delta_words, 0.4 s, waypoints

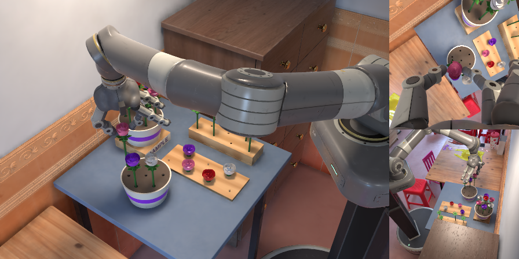R -198 762 904, -3 98 19, 93 -4 36, 34, tips 0 -29 176, 30 121 160, 0 28 178, -30 117 163. Base. Camera 1827, 0 65 76, 100 0 0

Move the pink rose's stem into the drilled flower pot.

R right 1 down 7 near 1 tipaway 0 close 3t500501499i500500501m500498500r500505496 B500500500
